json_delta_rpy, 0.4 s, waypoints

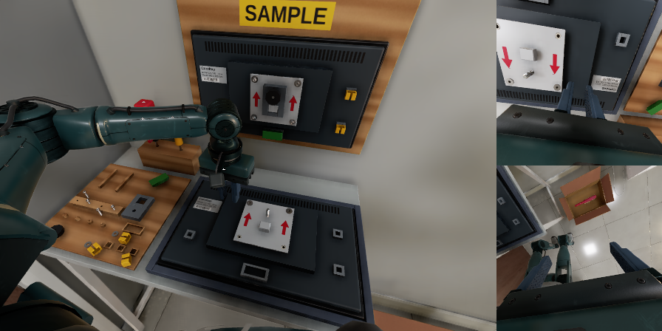R 305 -325 317, 0 0 -100, 0 -100 0, 110. L 437 231 101, 0 0 -100, -7 100 0, 22. Base. Head 24 41. Camera 106 34 532, 69 31 -66, 41 -91 0

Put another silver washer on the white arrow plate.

{"right": {"position": {"x": 0.0, "y": 0.5, "z": 0.2}}, "left": {"position": {"x": -84.1, "y": 126.5, "z": 1.4}, "rotation": {"roll": 0.1, "pitch": 0.2, "yaw": -6.5}, "grip": 0.22}}
